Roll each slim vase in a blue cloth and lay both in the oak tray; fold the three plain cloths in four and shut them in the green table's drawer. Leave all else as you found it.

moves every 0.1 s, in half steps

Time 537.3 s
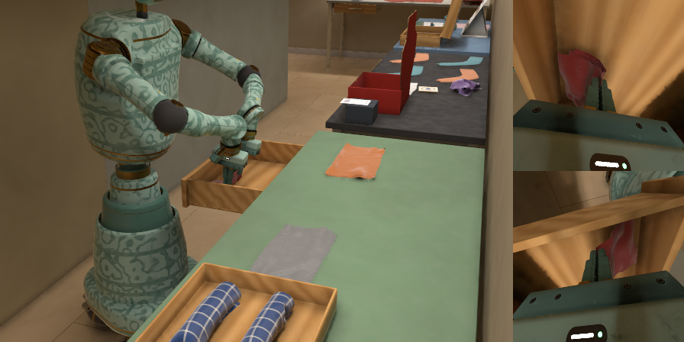C521 R473688698490597520407484534003e438610632 L481689722479597491593516466003e489621796

R524522490500500503500 L527522490501500501500
R524522490501500504500 L524520490500500503500
R523520491 L521518490501500504500
R523518491501502501500 L521518493
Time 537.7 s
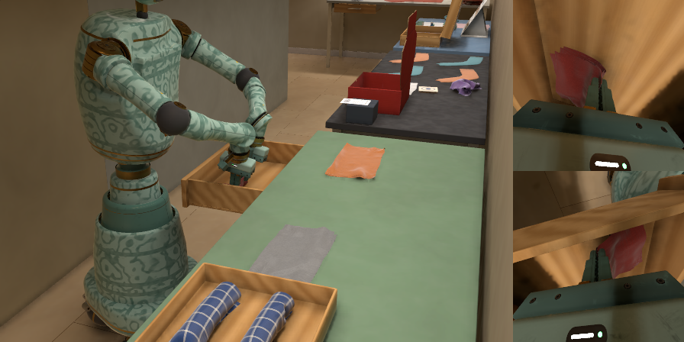C521 R479693695487597522408481533003e439612635 L488694720476597492592520466003e488623792

R518516493500502503500 L520516491501500501500
R518514493500500503500 L518514493
R517512494 L517512494501500501500
R514510494500500500500 L516510496
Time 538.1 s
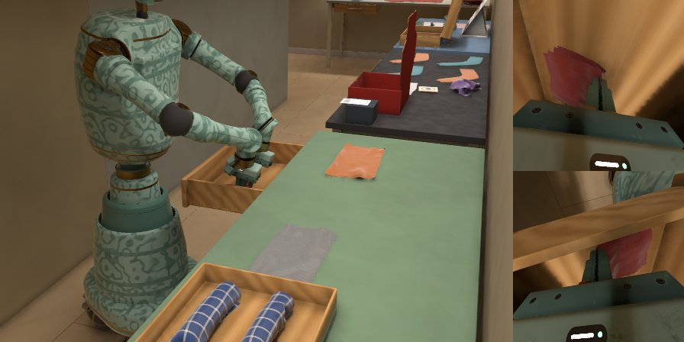C521 R483697694486596522408479533003e441614639 L492698718475596493592522467003e487624788

R511508494 L513508496
R508506497501500501500 L507506496499500501500
R504504499 L504504499
hold
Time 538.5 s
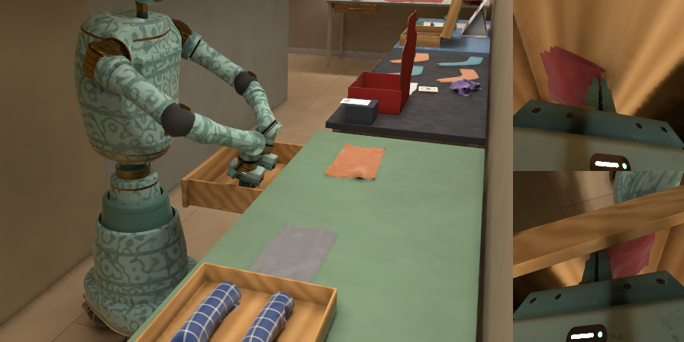C521 R485698693485596523408478533003e441615640 L494699717474596492591522466003e487624786

hold
hold
hold
R506500497497500494500 L506500497500500494500
R513502496494500489500 L511500494497500489500
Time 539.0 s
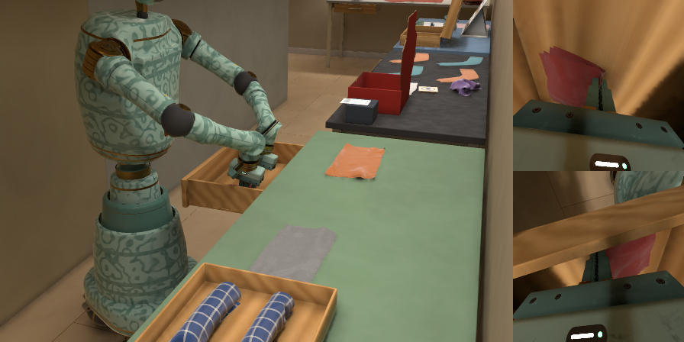C521 R485698693486597522408479533003e441615640 L494700717475597492592521466003e487624786

R516502496493500484500 L516502493493500484500
R517502494494500483500 L517504494491500483500
R516502496496500484500 L516502496493500484500
R513502496496500487500e501494496 L511502494496500487500
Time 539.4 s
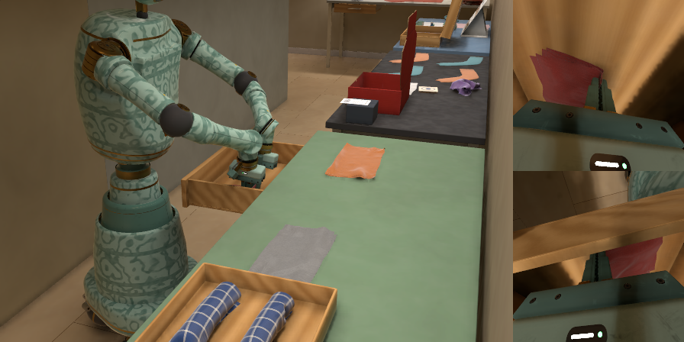C521 R488699692496598518406490534003e441615639 L497700716485598488593510466003e487624788

R507500499497500492500 L506502497497500492500
L501500499
hold
hold
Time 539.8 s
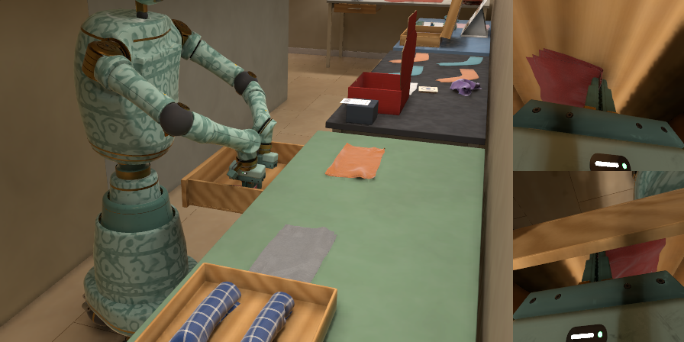C521 R490699692501599517406495534003e441614638 L499700715490599487594505466003e487625789

R499500499500500500510 L500500500500500500510
R499500499500500500505 L501500501500500500505
R500500500500500500507
R500498500 L500498500500500500505
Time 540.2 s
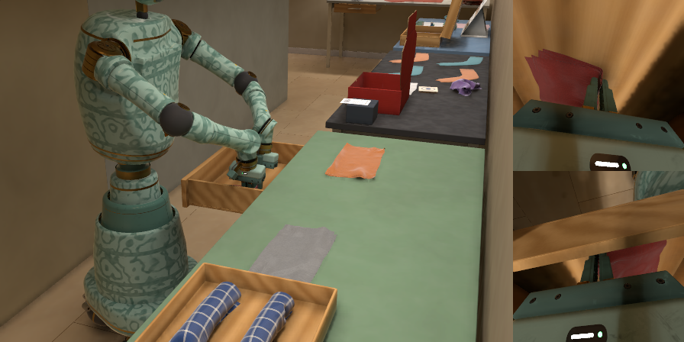C521 R490699691501599517406495534007e441614638 L499701716490599487594505466006e487625789

R500496500500500500511 L500496500500500500511
R501496499
R504496499499500499503 L503496500500500497503
R506494500499500496500 L504496499499500496500
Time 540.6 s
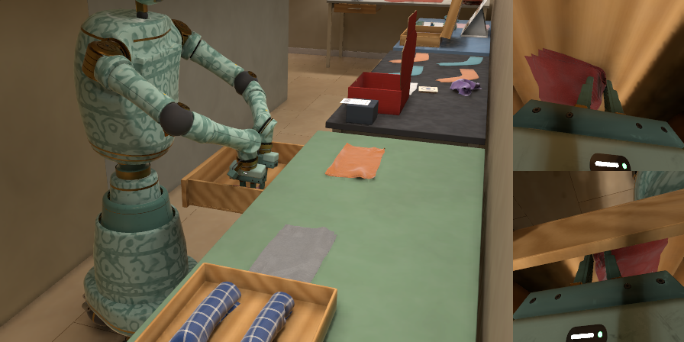C521 R490699691501599516406495534021e441613638 L499700715490599487594504466020e487624789

R508492497496500490500 L510494496496500490500
R516492493491500480500 L517492494491500480500
R517488494491500477503 L517488491491500477503
R514484497496500482500 L511484494493500482500
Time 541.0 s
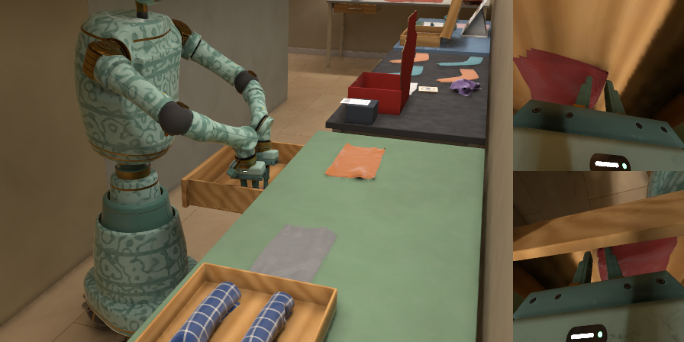C521 R493697690513598512406508534024e440612637 L502699714502598483594492466023e487624791

R507478499497500492504 L506474497496500490505
R501470499499500499500 L501462501500500500500
R497462500500500503505 L499456501501500504504
R496456501501500504500 L496456501501500504500
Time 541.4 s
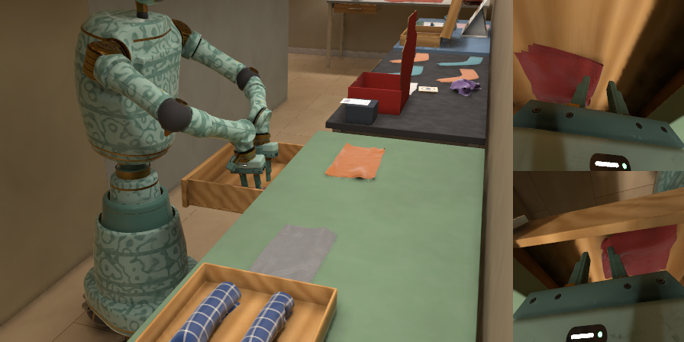C521 R494691690516598511407511534033e440609634 L503691714505598481593489466032e489621793

R492450500501498504504 L492464503504500504504
R489446497500492506500 L490476507506504503500
R483442489499488507505 L483486511508508503503
R474436480497482506500e493448473 L480490517510508501500
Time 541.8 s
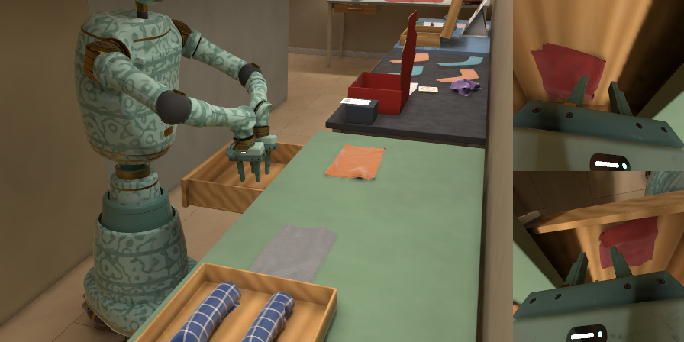C521 R492679689512599512405508529042e440602631 L501686715502599485593492463039e491618793

R466434472497478506504e486444466 L472490520511510500503
R460432469496476507500 L469492523511512500500
R459436465497476508505 L468494524513512501503
R460438466497478508500 L470494524513510501500
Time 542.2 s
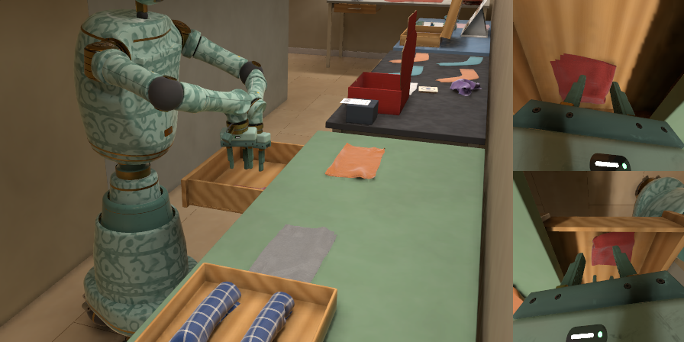C521 R484665682506599511401504513051e436590623 L495684720501600493589496455045e492616794

R465446470496480507504 L472496520511508500503
R472456475497484506500 L477496517508508500500
R480472483499490504500 L486496511506506500500
R491486492 L494498506
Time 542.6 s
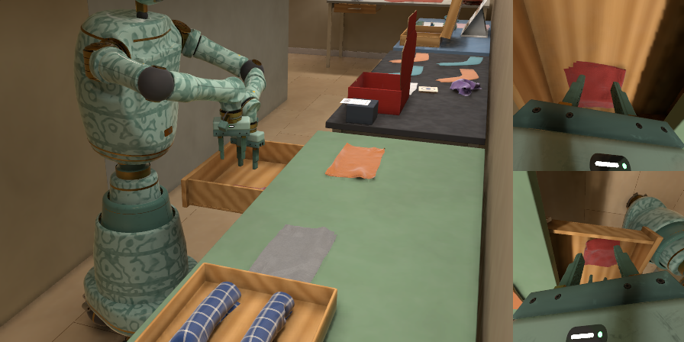C521 R478656677501600509400501501055e431583619 L490683723501600499587499450048e493615794

R497496500499498501500
hold
hold
R500500500
L497500500
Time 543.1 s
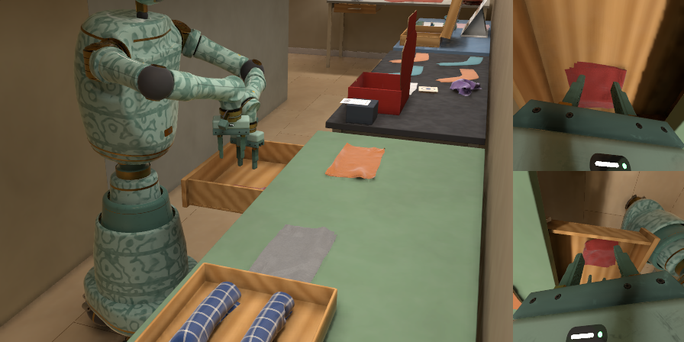C521 R478655677500600509400500500055e432583619 L490683723500600500587499450048e493615794

L496512501500506500500
L493526501500512500503
L492538503499516499500
L487544504499518499500
